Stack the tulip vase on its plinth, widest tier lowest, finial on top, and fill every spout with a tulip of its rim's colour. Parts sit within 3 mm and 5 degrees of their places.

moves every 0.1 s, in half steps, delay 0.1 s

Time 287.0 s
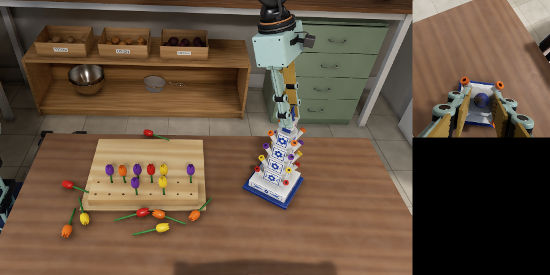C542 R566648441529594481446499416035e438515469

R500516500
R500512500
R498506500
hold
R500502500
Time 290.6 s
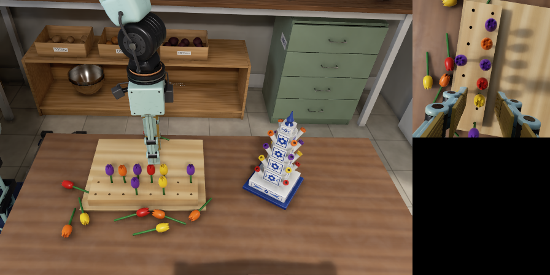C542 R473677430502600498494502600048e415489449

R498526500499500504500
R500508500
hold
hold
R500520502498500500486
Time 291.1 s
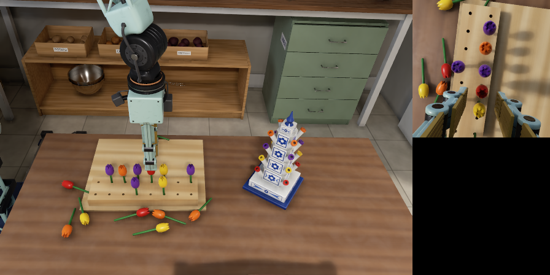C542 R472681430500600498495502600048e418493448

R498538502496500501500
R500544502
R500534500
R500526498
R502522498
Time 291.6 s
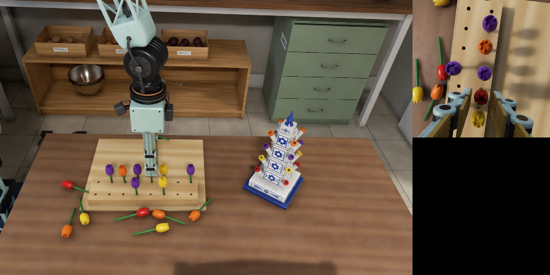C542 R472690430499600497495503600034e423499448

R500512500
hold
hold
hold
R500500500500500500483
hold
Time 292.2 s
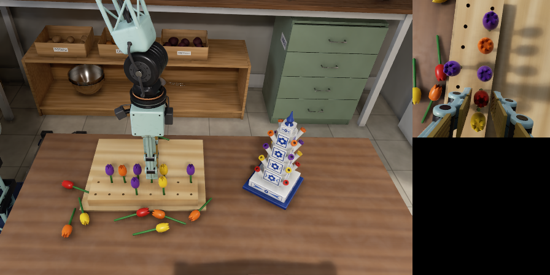C542 R472692430499600497495503600034e425501447

hold
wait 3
R500500500500500500494
hold
hold
R500466500
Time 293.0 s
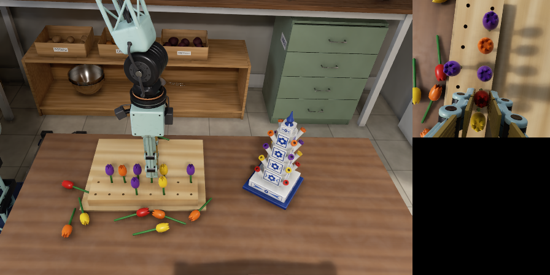C542 R472692430499600497495503600023e425501447

R500430502
R499398504500500498500
R505390507500498500500
R521400516498488500500
R546420530494476501500
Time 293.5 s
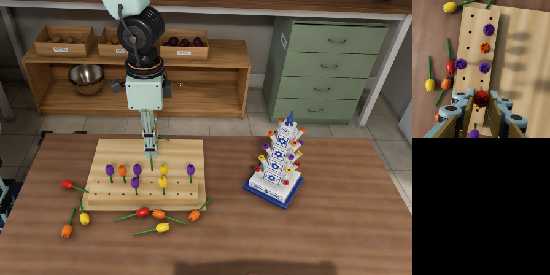C542 R473670431502600496493504600023e414486451

R576448547489464504500
R598466559485454507500
R612484565481450508500
R616494566481450506500
R614500568478450504500
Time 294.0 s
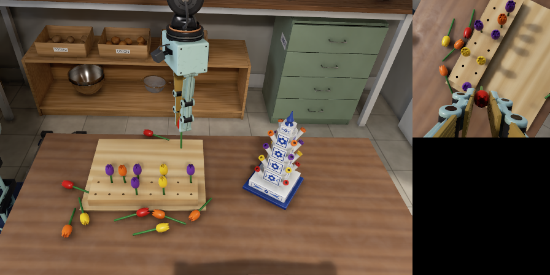C542 R497658446499599485455513588023e417486467

R614506566476452504500
R618510566474454505500
R618514564474456503500
R617516562474458501500
R617520560471462499500
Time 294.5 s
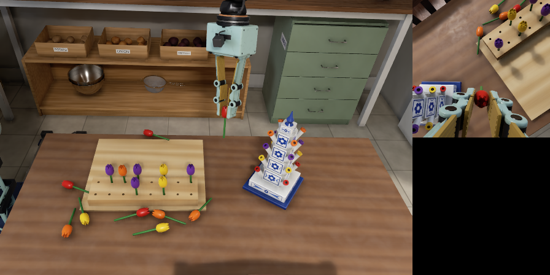C542 R528660463501594466421522558023e433505487

R618528555471466499500
R615538548473470497500
R597550527479478494500
R572556507484486493500
R545554490
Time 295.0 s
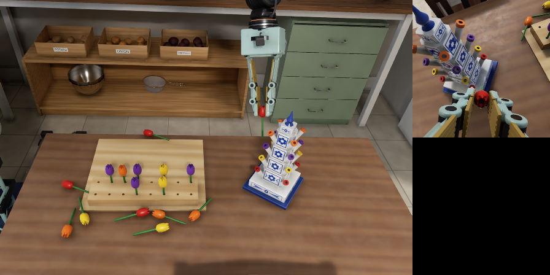C542 R556669475508585449409527532023e447535504

R523542483497496492500
R508524488
hold
hold
hold
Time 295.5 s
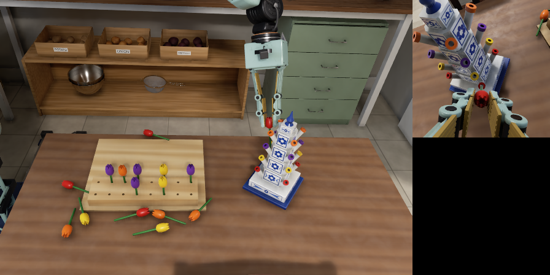C542 R561676472512584446410532529023e450545505

R499504496
R501508494
R502516489
R502522487
R503526483
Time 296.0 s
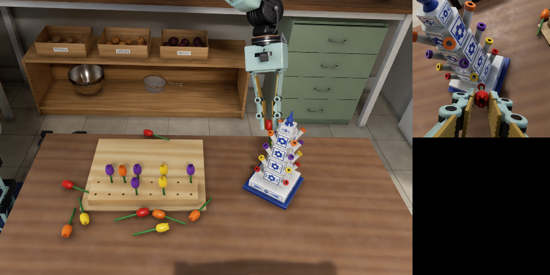C542 R561678470512584447410531529023e451546504

R503526483
R504522487
R501512496
R500504500
hold
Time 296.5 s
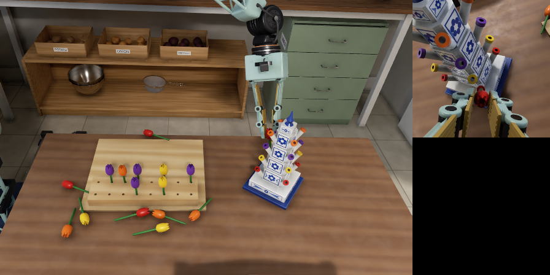C542 R562684467512584447410531529023e452550502

hold
R500500500500500502511
hold
R500500500500500500500
hold
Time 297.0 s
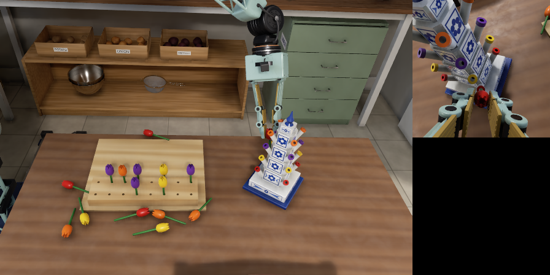C542 R562684467511584447409531529027e453550502

hold
hold
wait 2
R497480517498496500500
R492462534495488505500
R482462546483468515500
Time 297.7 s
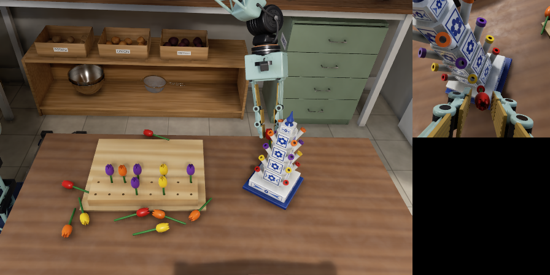C542 R562683468512583446409531527034e452549503

R474480546471448528500
R461494544464438537500
R452496537463436543500
R447504530462436546500
R444504527460438546500
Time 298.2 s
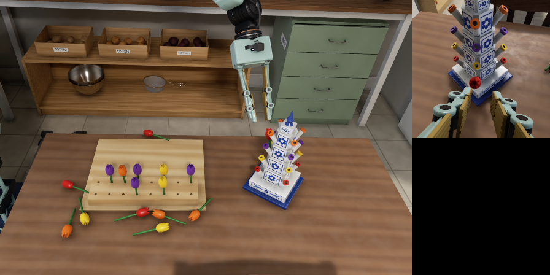C542 R553677480521573435403506476034e447540517

R443504523460440548500
R442508519462442550500
R442508515462442550500
R441504513460442550500
R441508513460444550500
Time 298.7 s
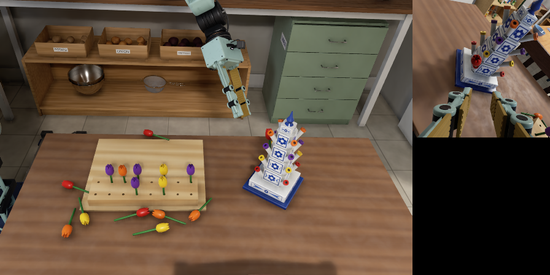C542 R537678486534559427443451434034e441533528

R439510513460446550500
R439506509460446550500
R441506509461446552500
R438510507463446552500
R436510508462446550500
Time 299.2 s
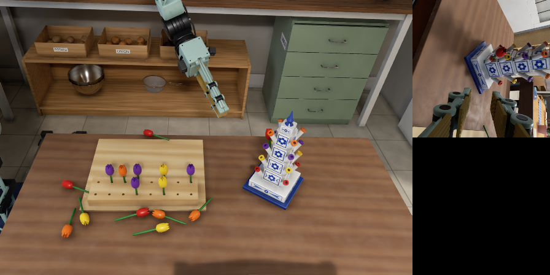C542 R521680490550551430513416447034e437527534

R436508506462444550500
R436510506462444550500
R432512505462444548500
R430512505464442547500
R425512504464440547500
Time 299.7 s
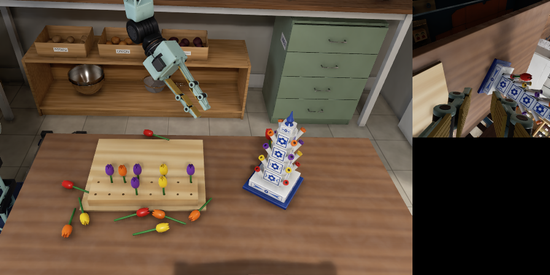C542 R503683492562553443567426504034e433521534

R423514502466440547500
R419518503466438545500
R415518502468436545500
R407522503470436544500
R403528502471436542500
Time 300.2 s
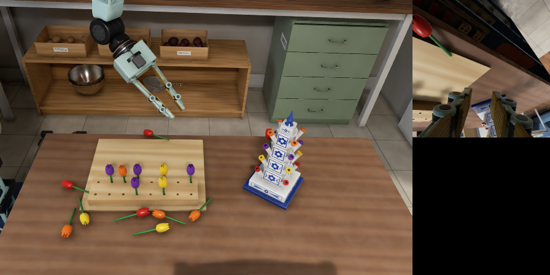C542 R480686494567564462567469567034e432514528

R413534500480448536500
R428540497489464528500
R457544498495482517500
R484544499499496508500
R500528498
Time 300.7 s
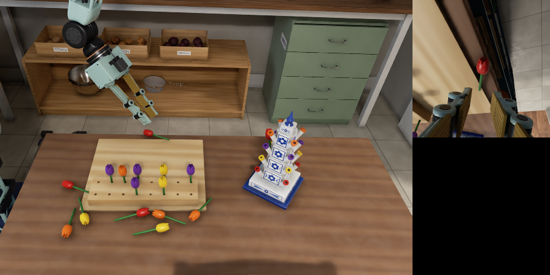C542 R459696494560576477536500593034e435516521

hold
hold
R500500500500500502500
hold
R500504500500500500496
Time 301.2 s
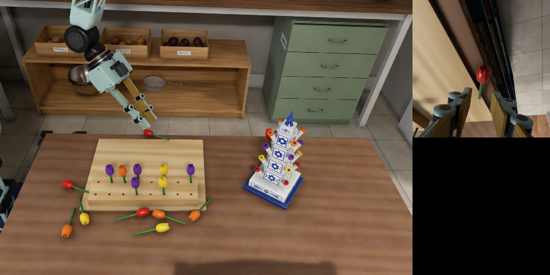C542 R459699494559577477537500593034e437519520

R500520498499498494500
R498536498496498489500
R500540498
R500538500
R500530498
